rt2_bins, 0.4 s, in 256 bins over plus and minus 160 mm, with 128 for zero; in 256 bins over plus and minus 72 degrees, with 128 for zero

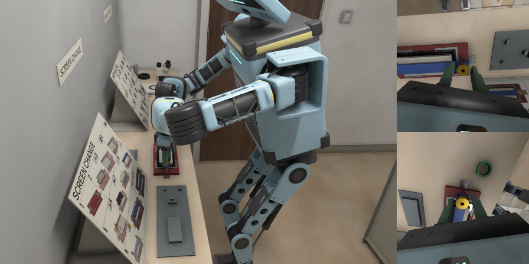R 382 -134 828, 0 0 -100, -92 -39 0, 37. L 383 63 832, 0 0 -100, 30 96 0, 37. Base. Camera 437 1093 1518, -14 -87 -48, -99 13 6

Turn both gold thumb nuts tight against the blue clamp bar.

0 128 129 128 128 128 176 168 128 128 128 128 128 176 169 128 128 128
